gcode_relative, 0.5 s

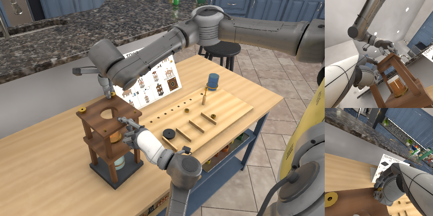R 717 10 322, 0 1 -100, 70 -72 0, 11, tips 17 39 133, 26 61 133, 9 70 136, -11 45 61. L 568 91 251, 87 6 -49, -49 -4 -87, 0, tips 27 -85 102, 31 -119 131, 5 -44 70, -11 -40 63. Base. Camera 186 463 836, 42 -64 -65, -83 -56 2

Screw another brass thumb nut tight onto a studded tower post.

T1 G91 G1 X1.1 Y-0.7 Z0.7 A0.2 B0.1 C38.3 S29.2
T1 M100 (thumb) -1.6 -8.3 0.2
T1 M100 (index) 0.5 8.2 1.0
T1 M100 (middle) -0.9 8.1 0.0
T1 M100 (ring) 0.0 -0.4 4.5
T2 G91 G1 X-0.1 Y-0.2 Z0.1
